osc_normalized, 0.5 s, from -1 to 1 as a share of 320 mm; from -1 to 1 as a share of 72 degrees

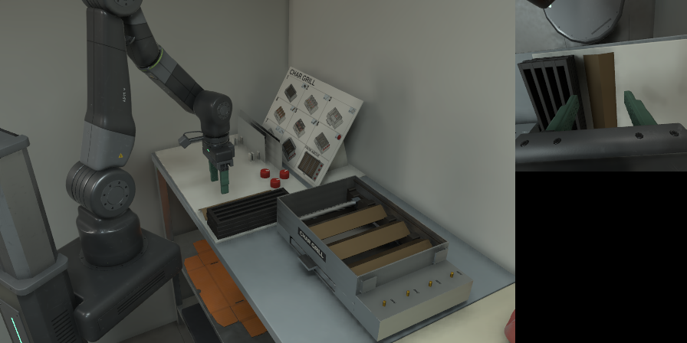R 361 -105 958, 0 0 -100, 51 86 -1, 67. Base. Camera -492 -814 1603, 72 49 -48, 55 -83 -2

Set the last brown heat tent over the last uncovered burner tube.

[0.000, 0.003, -0.021, 0.000, 0.000, 0.000, -0.22, 0.000, 0.000, 0.000]
